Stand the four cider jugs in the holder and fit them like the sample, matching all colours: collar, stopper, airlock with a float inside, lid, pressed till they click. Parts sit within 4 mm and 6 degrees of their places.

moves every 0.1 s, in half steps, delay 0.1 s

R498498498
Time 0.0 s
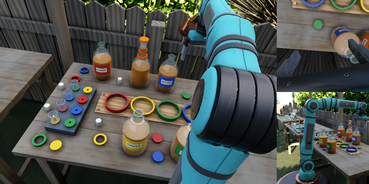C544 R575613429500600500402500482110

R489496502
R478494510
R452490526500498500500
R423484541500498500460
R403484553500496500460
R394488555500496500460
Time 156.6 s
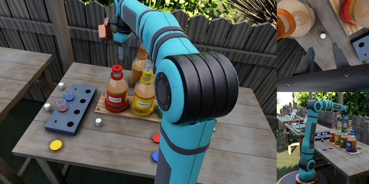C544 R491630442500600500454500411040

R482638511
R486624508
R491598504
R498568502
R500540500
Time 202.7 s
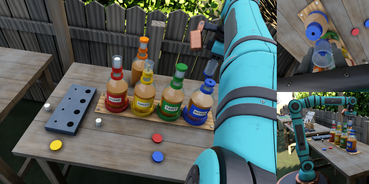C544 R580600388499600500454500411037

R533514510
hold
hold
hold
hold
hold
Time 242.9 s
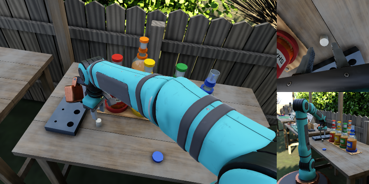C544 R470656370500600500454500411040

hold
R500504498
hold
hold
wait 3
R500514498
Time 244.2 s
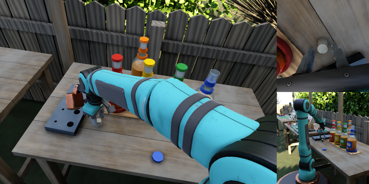C544 R470664370500600500454500411040

hold
R500500500500502500481
hold
hold
hold
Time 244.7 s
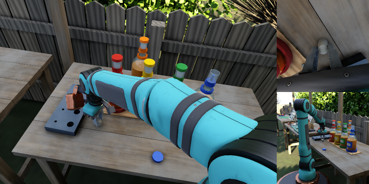C544 R470664370500600500453500411023

hold
R502498498500500500496
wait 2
R500498498
R500496498
R504484499
R510468500
R524440502
R540414505
R559394509
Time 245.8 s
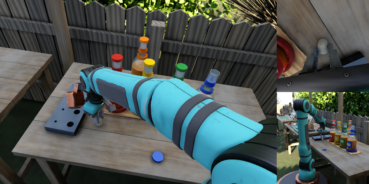C544 R472659371500600500454500411023

R577382512
R591376513
R599376515
R603378515
R603380515
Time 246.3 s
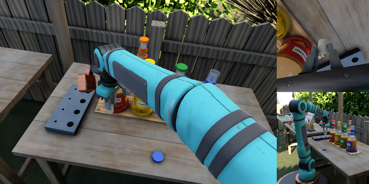C544 R487636373499600500454500411023

R607384516
R613388517
R621396519
R627404520
R630408520
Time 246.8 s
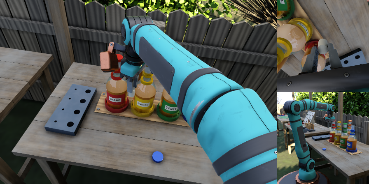C544 R506616376499600500453500411023

R632410521
R632412521
R632414521
R634418521
R638426522
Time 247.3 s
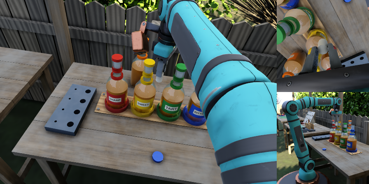C544 R534597381499600500454500411023

R644442523
R648460524
R652476524
R654490525
R646502523
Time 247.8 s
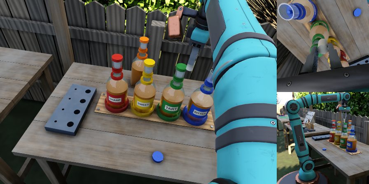C544 R562588386499600500454500411023

R630512520
R597516514
R565516510
R536512505
hold
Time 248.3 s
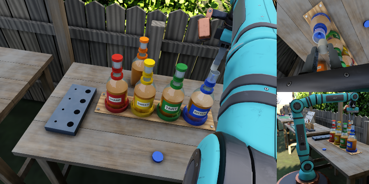C544 R583590389500600500453500412023

hold
hold
hold
R500506498
R500512498
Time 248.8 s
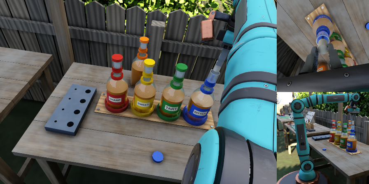C544 R584591390500600500453500411023

R500518498
R498518498
R498524498
R498528498
R498534498
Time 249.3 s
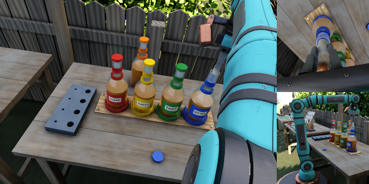C544 R584596390500600500453500412023

R500534498
R498528498
R498518498
R498508498
hold
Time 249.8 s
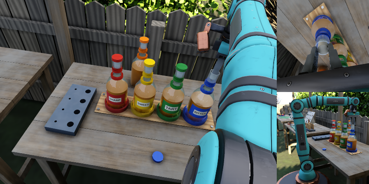C544 R584601390500600500453500412023

hold
hold
R500498498500500500513
hold
hold
hold
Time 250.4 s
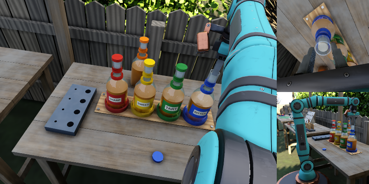C544 R584601390500600500453500411036

R495494493
R490486488
R479478474
R461470456
R445480437
R429504422
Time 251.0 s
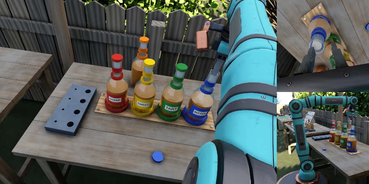C544 R579598384500600500453500412036

R424538415500500500523
R424570417
R426592419
R430604420
R430610420
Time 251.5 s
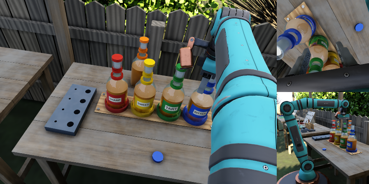C544 R566608370501600500453500411059

R432612420
R431612422
R431612422
R431612422
R431612422
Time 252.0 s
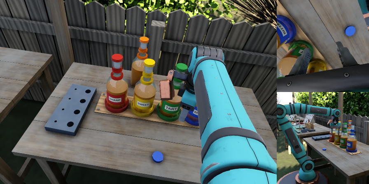C544 R551633354501600500453500412059

R431612422
R431612422
R437610425
R443604432
R455590447
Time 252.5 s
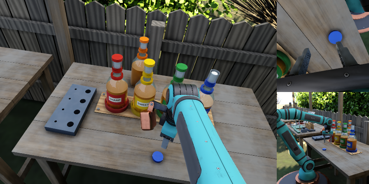C544 R538655339501600500453500412059

R466570463
R480546478
R490524490
hold
hold
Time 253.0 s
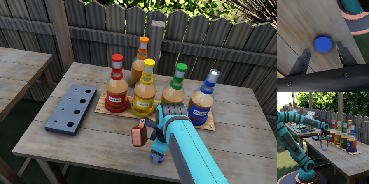C544 R534665334500600500453500412059

hold
hold
hold
hold
R500500502
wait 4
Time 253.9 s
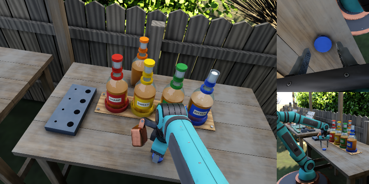C544 R534665335500600500453500412059

R500518500
R502530500
R502530500
hold
hold
hold
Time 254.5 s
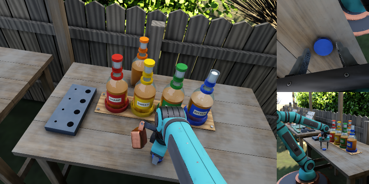C544 R534669335500600500453500412059

hold
R500486500500500500472
R500474500
R500464500500500500510
R500462500
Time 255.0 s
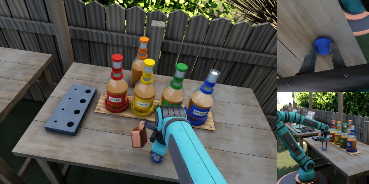C544 R534666335500600500453500412033

R500468500
R500478500
hold
hold
R500498500
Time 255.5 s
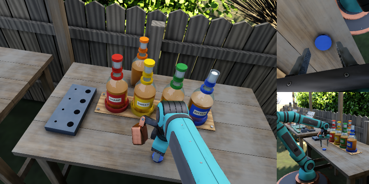C544 R534662335500600500453500412059

R500498500
hold
hold
R500528500
R500550500
R500550500
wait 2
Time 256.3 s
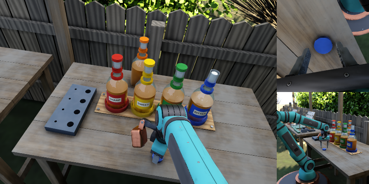C544 R534668335500600500453500412059

hold
hold
hold
R500486500500500500472
R500474498
R500464500
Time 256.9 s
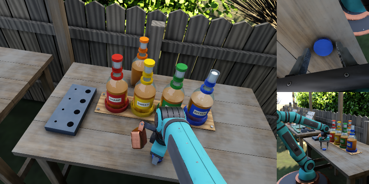C544 R534669335500600500453500412057

R500462498500498500524
R500468500
R500478500
hold
hold
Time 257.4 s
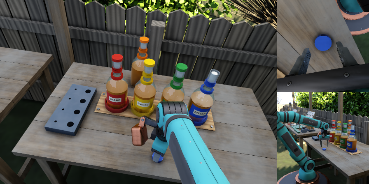C544 R534663335500600500454500411059

R500498500
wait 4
R500528500
R500550500
R500550500
hold
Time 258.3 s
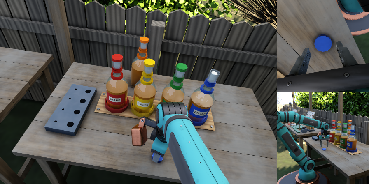C544 R534667335500600500454500411059

hold
hold
hold
hold
R500476500500500500472
R500450500
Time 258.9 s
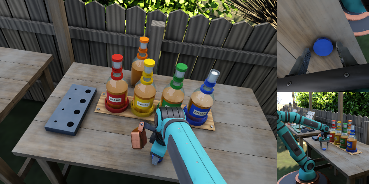C544 R534669335500600500454500411057

R500420500500500500512
R500404498
R500406498
R500420498
R500448500
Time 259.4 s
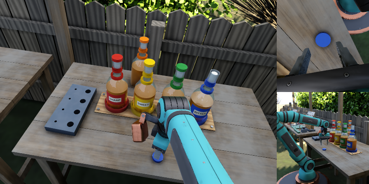C544 R534654335500600500454500411059

R500472500
hold
hold
hold
hold
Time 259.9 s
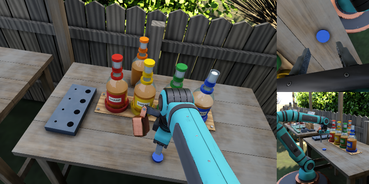C544 R534649335500600500454500411059

R502504500500504500500
R502510498498508498500
R502520498497518495500
R500530498494526491500
R502540498492534488500
R502548498490540486500
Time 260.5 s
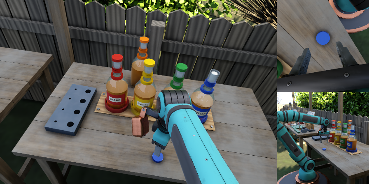C544 R534653334504600497444500417059

R502554498490538488500
R502552498492534490500
R500544498493524493500
R500534498497516495500
R500522498
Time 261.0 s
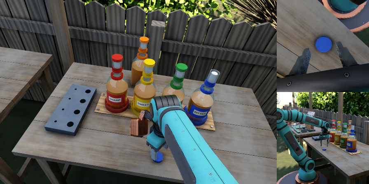C544 R534662334509599490428500430059

hold
R500504500500502500500
hold
hold
hold
R500518498
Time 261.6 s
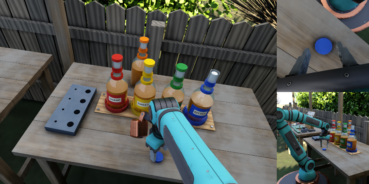C544 R534664334509599490426500433059

R500536498
R500542498
R500534498
R500520500
hold
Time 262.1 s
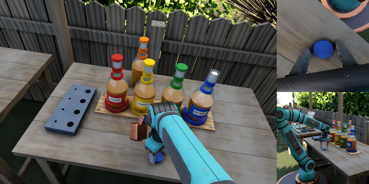C544 R534670334509599490426500433059

hold
R500500500500500500472
hold
hold
hold
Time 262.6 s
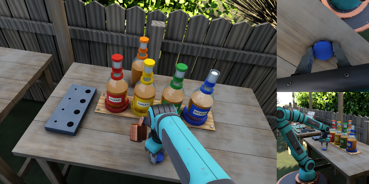C544 R534671334509599490426500433043

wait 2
R502488500
R505474505
R514450515
R524428525
R537408542
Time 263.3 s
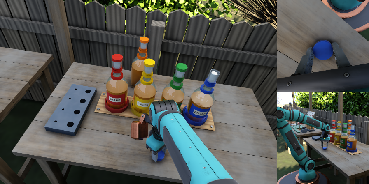C544 R536665336509599490426500432043

R549396552
R558390562
R563388567
R564386569
R564386569
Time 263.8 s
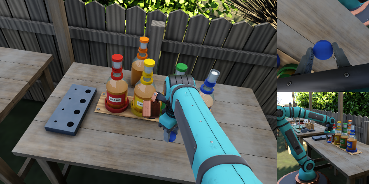C544 R547644347509599490426499433043

R564386569
R562388569
R562388569
R564388569
R564386569
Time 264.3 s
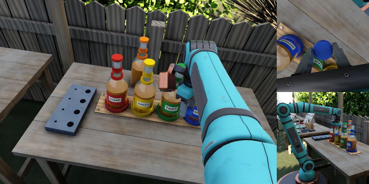C544 R559623361509599490426499433043

R564386569
R564388569
R566394569
R570408574
R573428579
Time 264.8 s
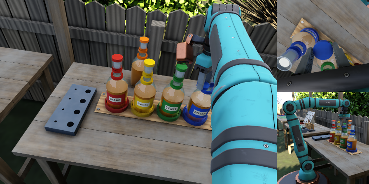C544 R571601375509599490426499433043

R573456579
R568482572
R553500555
R534508537
R517508519
